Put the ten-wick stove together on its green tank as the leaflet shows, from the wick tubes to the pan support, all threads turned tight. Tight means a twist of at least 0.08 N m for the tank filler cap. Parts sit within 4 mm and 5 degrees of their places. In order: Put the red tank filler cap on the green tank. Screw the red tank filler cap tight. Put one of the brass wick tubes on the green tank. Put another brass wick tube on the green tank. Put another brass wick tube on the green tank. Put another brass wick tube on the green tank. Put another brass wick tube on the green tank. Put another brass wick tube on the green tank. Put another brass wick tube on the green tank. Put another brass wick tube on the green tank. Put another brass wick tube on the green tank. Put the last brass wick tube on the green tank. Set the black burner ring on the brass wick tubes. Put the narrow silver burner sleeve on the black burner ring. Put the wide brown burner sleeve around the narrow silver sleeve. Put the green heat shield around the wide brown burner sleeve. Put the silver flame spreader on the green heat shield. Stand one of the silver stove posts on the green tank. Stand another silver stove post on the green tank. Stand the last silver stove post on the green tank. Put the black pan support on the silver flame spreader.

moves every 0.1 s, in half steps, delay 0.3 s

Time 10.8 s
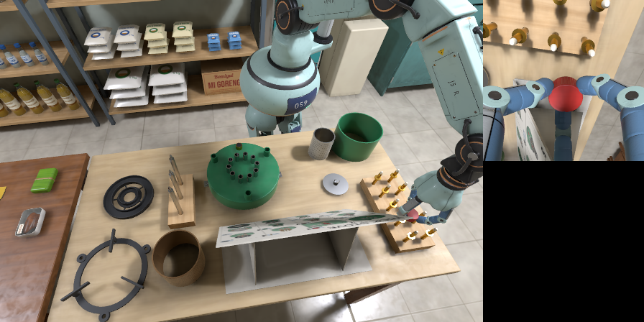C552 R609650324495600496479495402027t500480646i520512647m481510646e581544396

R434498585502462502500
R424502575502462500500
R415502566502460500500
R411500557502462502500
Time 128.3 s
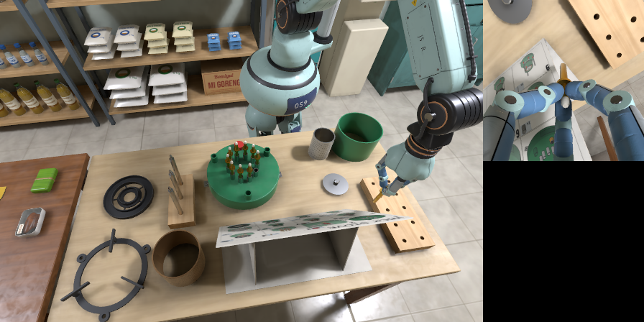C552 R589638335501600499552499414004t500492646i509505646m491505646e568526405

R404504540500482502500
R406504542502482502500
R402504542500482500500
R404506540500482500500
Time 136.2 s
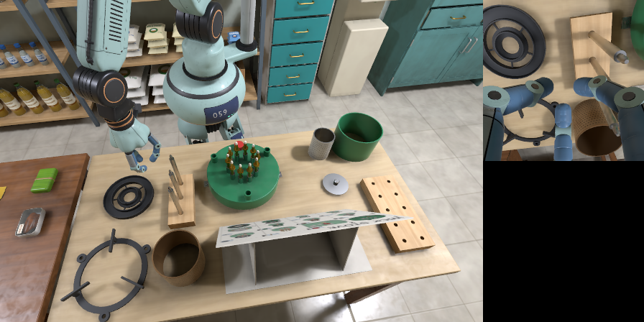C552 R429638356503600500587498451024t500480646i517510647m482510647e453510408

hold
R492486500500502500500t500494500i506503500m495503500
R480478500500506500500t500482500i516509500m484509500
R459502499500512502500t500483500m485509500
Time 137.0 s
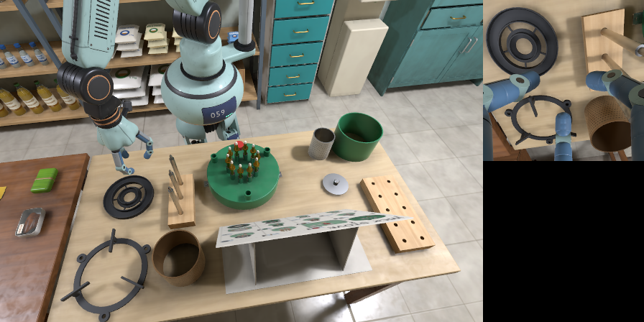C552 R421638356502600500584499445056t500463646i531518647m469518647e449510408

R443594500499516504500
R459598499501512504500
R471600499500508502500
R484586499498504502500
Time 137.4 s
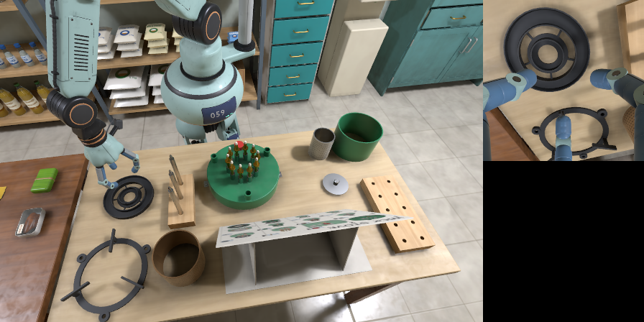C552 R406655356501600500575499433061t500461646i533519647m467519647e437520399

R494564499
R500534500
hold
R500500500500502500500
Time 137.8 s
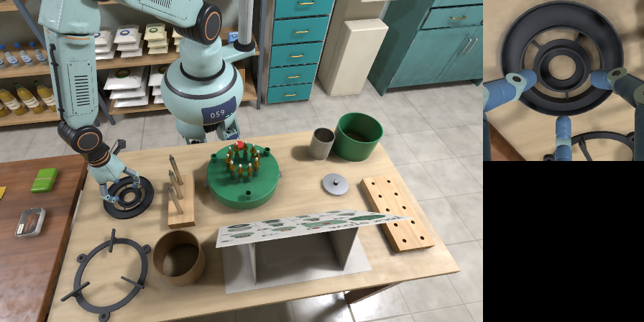C552 R400674355500600501571500430061t500461646i533519647m467519647e428535390

R500500500
R500500500500500500500
Rt500499500i501500500
Rt500489502i510505502m490506502
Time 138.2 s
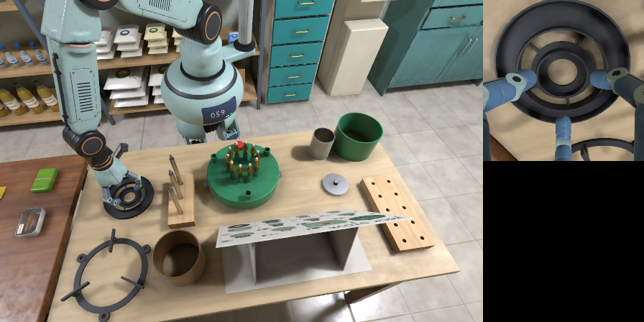C552 R400677355500600500570500429061t500461646i533519647m467519647e427538388

Rt500465500i531518500m469518500
Rt500445490i545526492m455526492
Rt500447481i549529480m451529480
Rt500467482i534520481m466520481
Rt500485489
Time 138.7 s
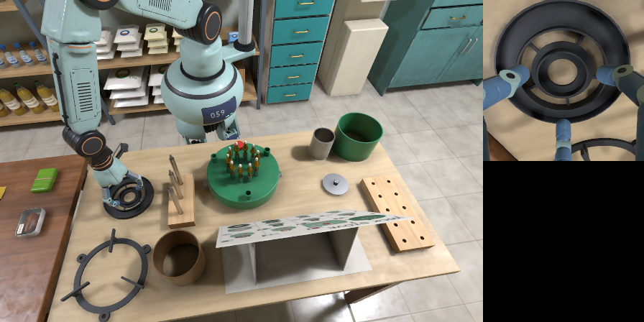C552 R400677355500600500571500429089t500446649i545526649m455526649e427538388

Rt500491493
Rt500493494
hold
R500508502t500505503i495497503m505497503
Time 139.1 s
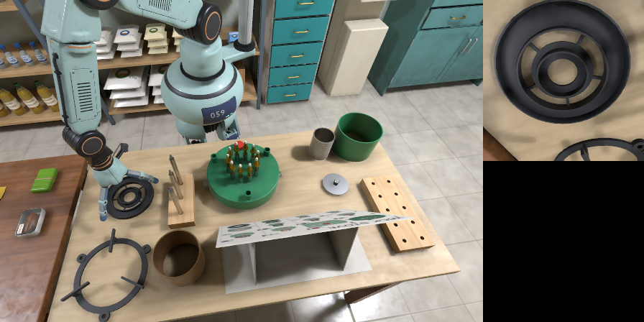C552 R400677355500600500571500429142t500397634i594554630m406554630e427538388

R499530504
R499548506i495497503m505497503
R499550504t500503503i499499501m501499501
R500540500t500505504i495497504m505497504
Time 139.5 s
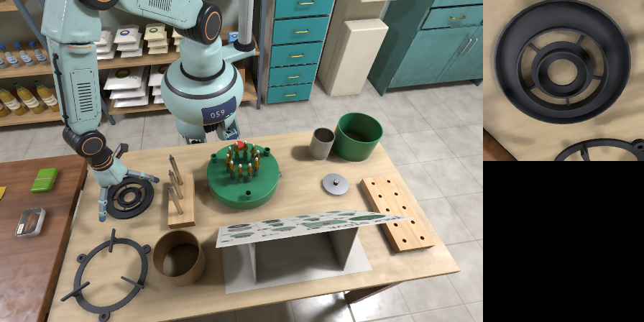C552 R400678356500600500571500429142t500392628i594554630m406554630e427538388

R500520500i497498502m502498502
Rt500504502i493496505m507496505
Rt500501501i500500499m500500499
Ri501501499m499501499
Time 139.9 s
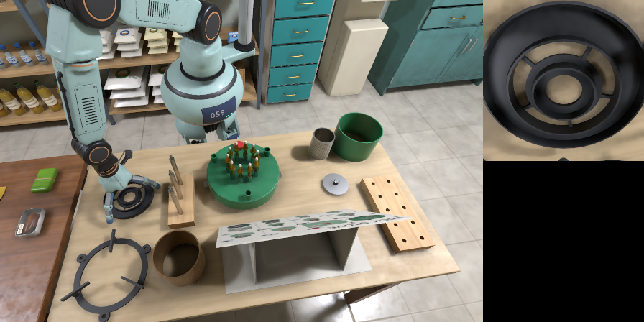C552 R400687356500600500571500429142t500398633i588551634m412551634e424545384

Rt500502502i497498503m504498503
Rt500504503i497498503m503498503
Rt500504504i496498504m504498504
Rt500504503i496498503m504498503
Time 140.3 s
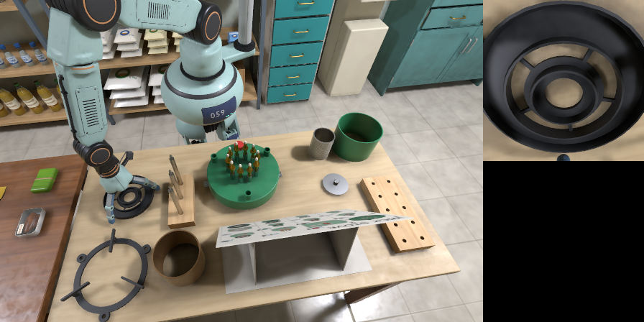C552 R400688356500600500571500429142t500401635i585549636m415549636e424546384

Rt500505503i495497503m505497503
Rt500506504i495497504m505497504
Rt500504503
Rt500503502i501501499m499501499
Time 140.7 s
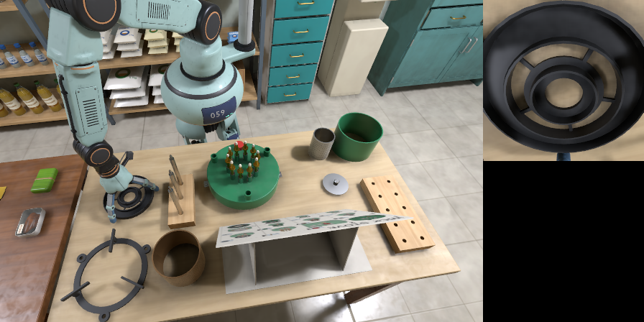C552 R400688356500600500571500429142t500406639i580546640m420546640e424546384

Rt500501500i496498502m504498502
Rt500507503i487493506m513493506
Rt500513505i478487509m522487509
Rt500516506i474485509m525485509
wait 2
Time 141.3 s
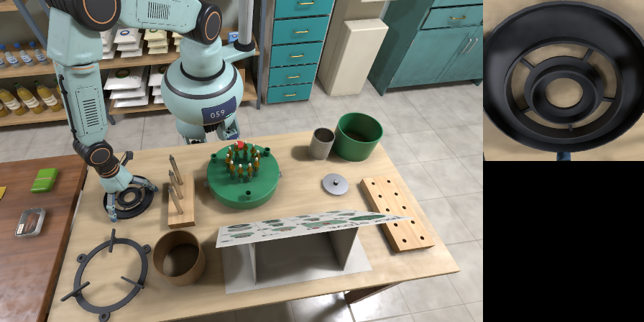C552 R400688356500600500571500429142t500411643i577545642m423545643e424546384

Ri476487508
hold
R500494500
R500466500
R500434500
R500408500
R500398500
R500394500
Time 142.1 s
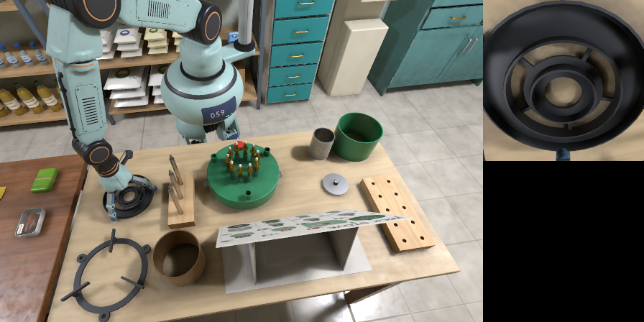C552 R400685356500600500571500429142t500412643i576544643m423544643e425543385

R504394501
R515396503500498500500
R530402507
R552416509502496500500
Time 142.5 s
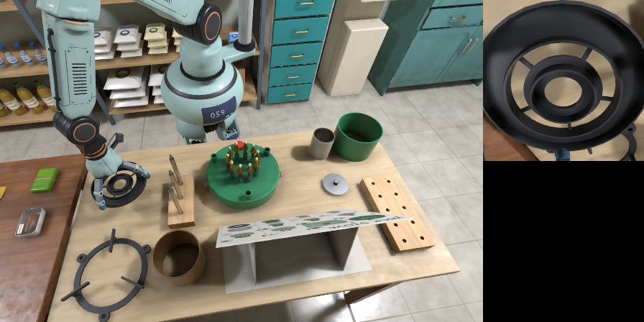C552 R400664356499600500571500429142t500412643i576544643m423544643e431528394

R572432513502494498500
R586446514500494498500
R595460519500494500500
R601474520502492500500
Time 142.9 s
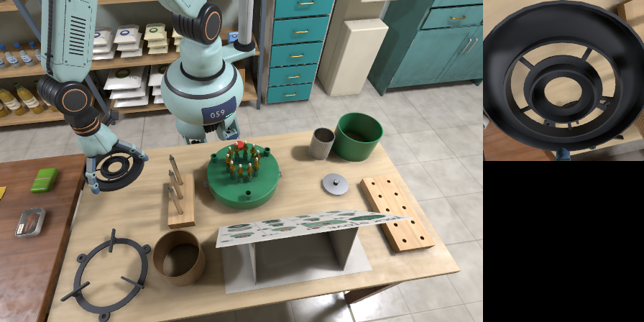C552 R407643358499600500572500430142t500412643i576544643m423544643e441515405

R603482517502492498500
R603490517500494498500
R601496520500494498500
R605500519502492498500
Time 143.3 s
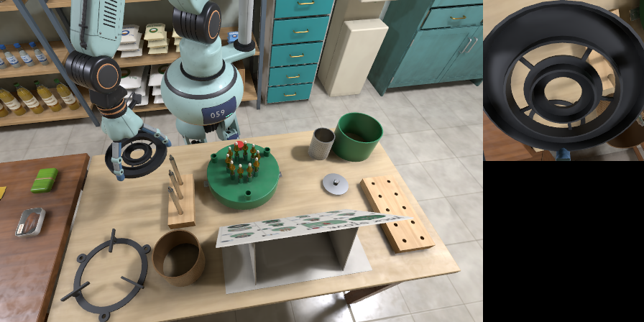C552 R427634361499600500575501434142t500412643i576544643m423544643e453506414

R605502519502492498500
R605502517500492498500
R603504519500492498500
R603504519500492498500
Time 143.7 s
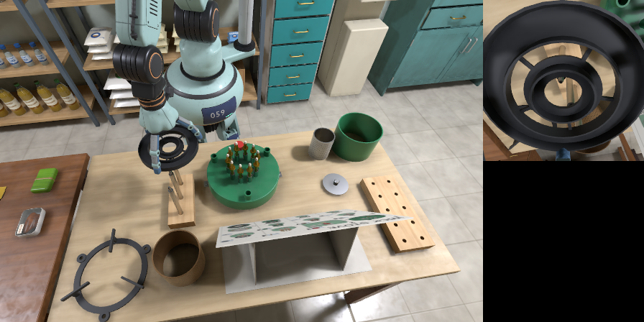C552 R450632365499600500579501438142t500412643i576544643m423544643e463503420

R605508519502492498500
R603512517502494498500
R599522516500494498500
R588536514500494498500
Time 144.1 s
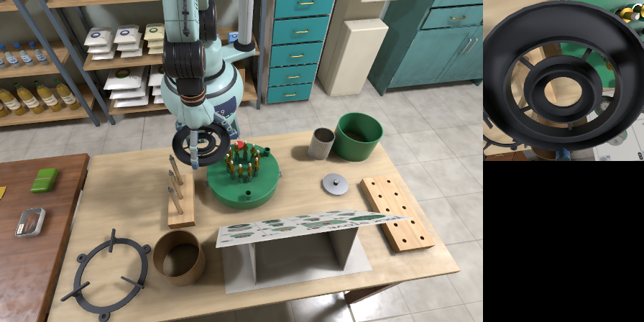C552 R473633370499600499582501443142t500412643i576544643m423544643e471502424

R574546513500494498500
R546548506
R523542502
R508524501
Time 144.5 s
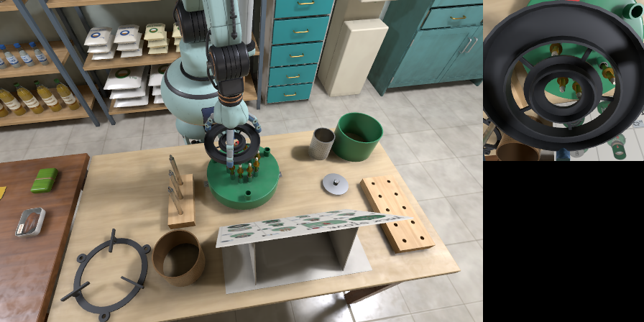C552 R494638373499600499585501447142t500412643i576544643m423544643e479504421

R502508500
hold
hold
R500478500
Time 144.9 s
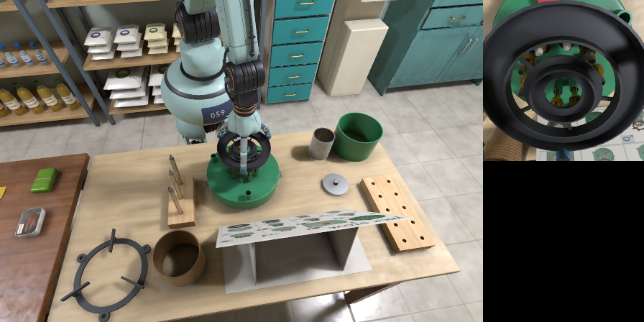C552 R500646374499600499585500448142t500412643i576544643m423544643e484508415

R500456500t500516505m525487508
R500438500
R500432500
R500444500
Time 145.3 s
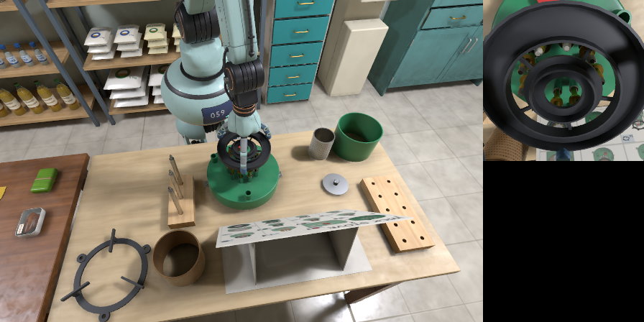C552 R500645374500600499585500448142t500412643i576544643m423544643e484507416

R500460500502500500500
R500478500
hold
hold
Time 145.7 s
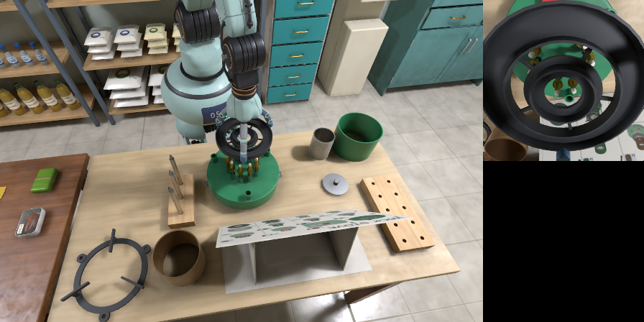C552 R500632374500600499585500448142t500412643i576544643m424544643e479502426

hold
hold
R500478500
R500456500
R500438500
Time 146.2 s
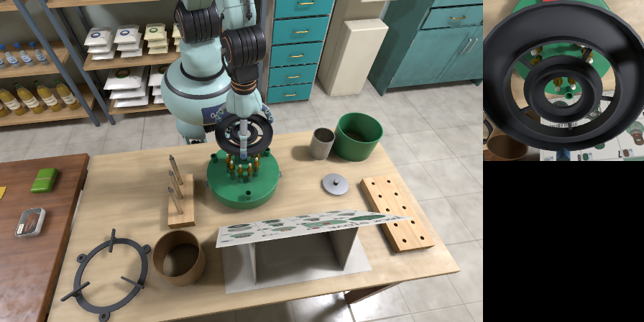C552 R500629374500600500585500448142t500412643i576544643m424544643e478501428

R500434500
R500444500
R500460500
R500478500
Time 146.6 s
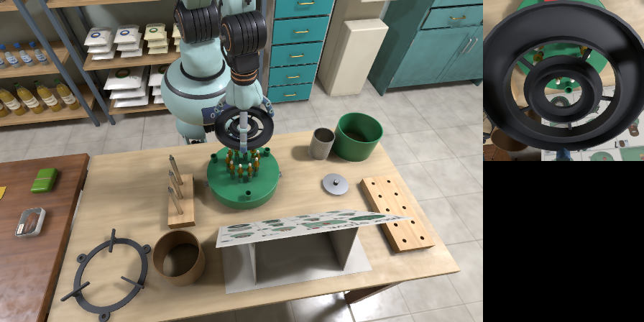C552 R500621374500600500585500448142t500412643i576544643m424544643e476499434

hold
hold
R500478500
R500456500
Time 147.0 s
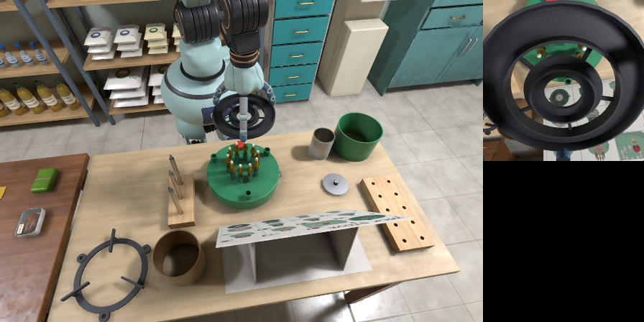C552 R500612374500600500585500448142t500412643i576544643m424544643e473497440

R500438500
R500432500
R500442500
R500458500
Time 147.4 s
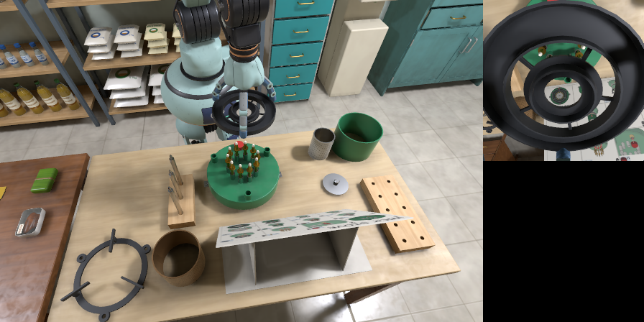C552 R500607374500600500585500448142t500412643i576544643m424544643e472497442

R500480498
hold
hold
hold
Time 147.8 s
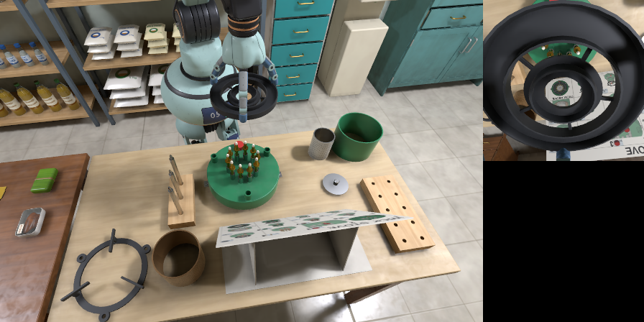C552 R500595374500600500585500448142t500412643i576544643m424544643e470496448

R500478500
R500454500
R500440502
R500434500
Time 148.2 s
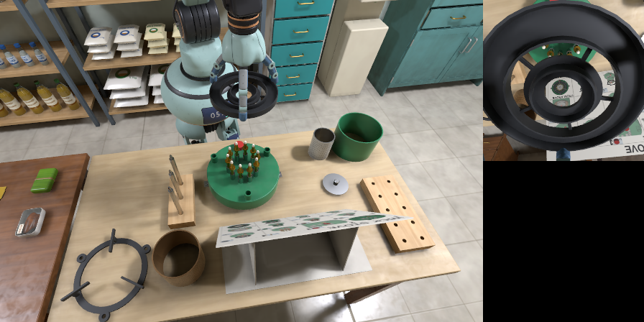C552 R500594374500600500585500448142t500412643i576544643m424544643e470496448

R500444500
R500458500t500517506i476489508m524487508
R500478500
hold
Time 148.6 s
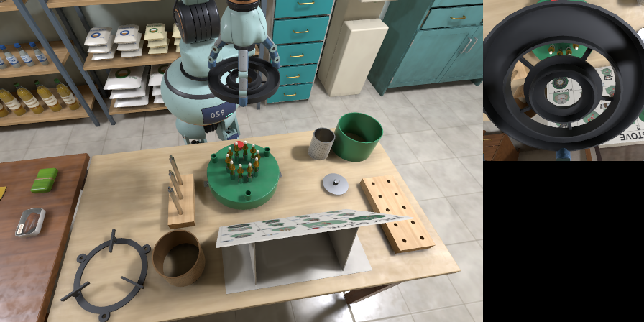C552 R500582374500600500585500448142t500412643i576544643m424544643e468495452

hold
hold
R500530500
R500562498
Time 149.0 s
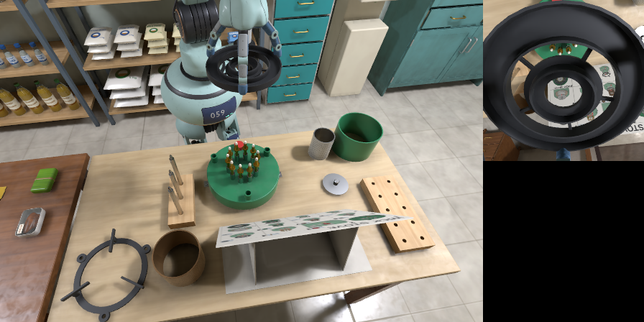C552 R500576374500600500585500448142t500412643i576544643m424544643e467495453

R500588498
R498598498
R498604498
R498604498
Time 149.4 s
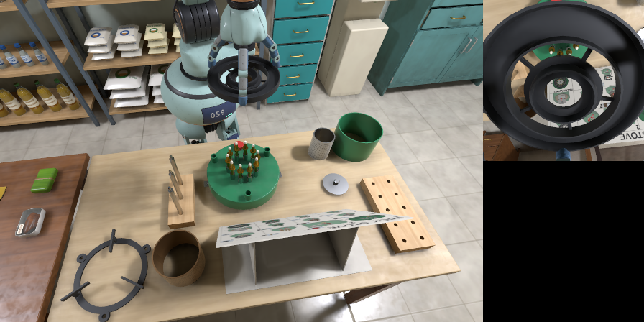C552 R500586374500600500585500448142t500412643i576544643m424544643e468495451

R498602498
R498602500
R498602500
R498606498
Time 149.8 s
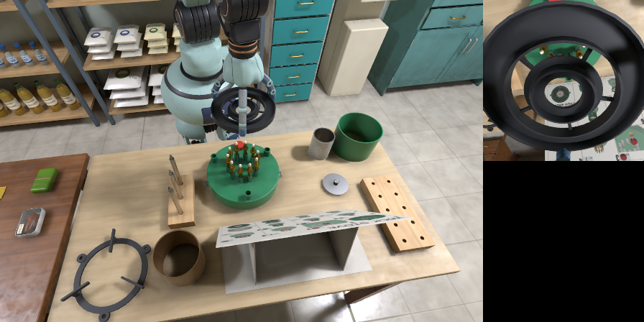C552 R500609374500600500585500448142t500412643i576544643m424544643e472497442

R500604498
R500596498
R498582500
R498556500
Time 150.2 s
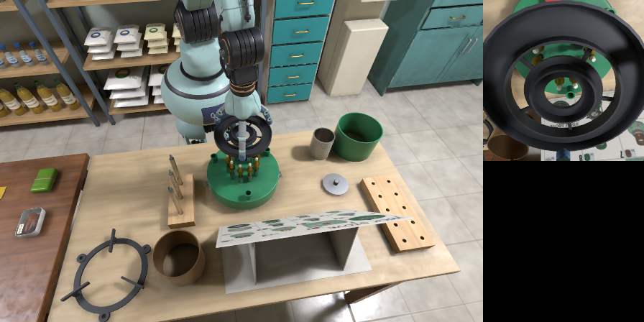C552 R499632373500600500585500448142t500412643i576544643m424544643e478501427

R498530500
hold
hold
hold
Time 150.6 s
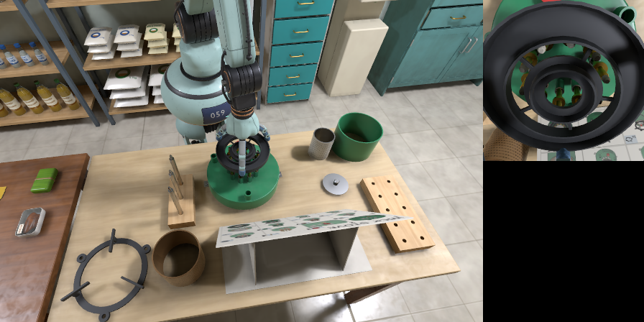C552 R499648373500600500585500448142t500412643i576544643m424544643e484508413

hold
R502502500
R502504502
R502508502t499517505i477487508
R500510500
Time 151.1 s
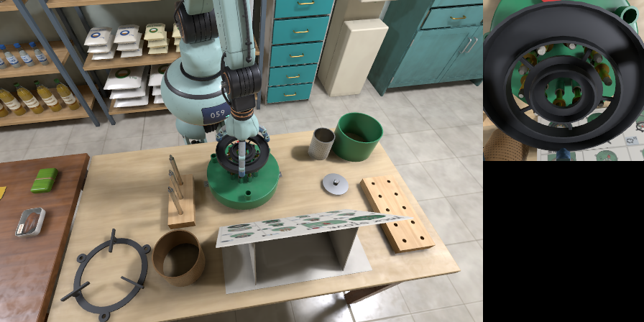C552 R499648373500600500585500448142t500412643i576544643m424544643e484509412

R500510500
R500508500
R500510500
R500510500
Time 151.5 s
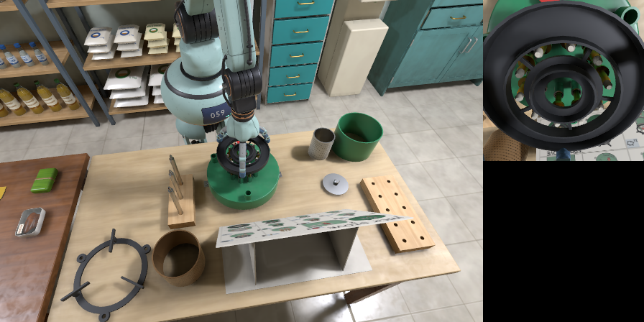C552 R499650373500600500585500448142t500412643i576544643m424544643e485510411

R500508500
R500508500
R500510500
R500510500
